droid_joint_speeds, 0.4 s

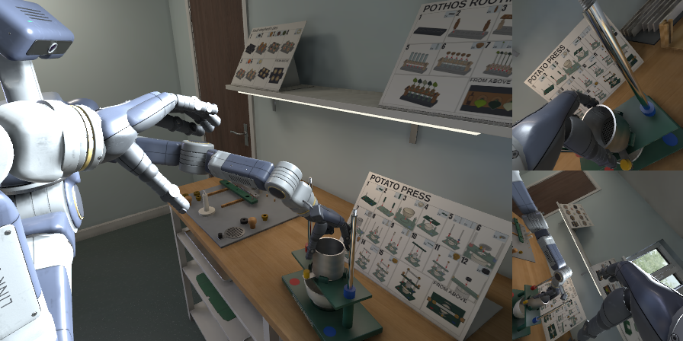R joints 81 70 -5 102 118 -102 -34, 321 -360 539, 67 23 -71, 36 73 58, 96, tips 15 -12 123, 21 106 124, 4 106 125, -13 107 122, -28 104 102. L joints -22 80 -76 32 41 -69 62, 643 -145 180, 0 0 -100, -100 -6 0, 95, tips 14 8 124, 24 -102 126, 7 -102 125, -10 -41 61, -22 -39 56. Torso joints 708. Base. Camera 300 -756 675, 24 90 -37, 96 -28 -6

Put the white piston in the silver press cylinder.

[0.00, 0.00, 0.00, 0.00, 0.00, 0.00, 0.00, 0.00, 0.000, 0.000, 0.000, 0.000, 0.000, 0.000, 0.000, 0.000, 0.000, 0.000, 0.000, 0.000, 0.000, 0.000, 0.000, 0.06, 0.17, -0.04, 0.10, 0.14, -0.15, -0.04, 0.01, 0.002, 0.003, 0.000, 0.000, 0.000, 0.000, 0.000, 0.000, 0.000, 0.000, 0.000, 0.006, 0.000, 0.000, 0.000, 0.000, 0.000, 0.000, 0.000]
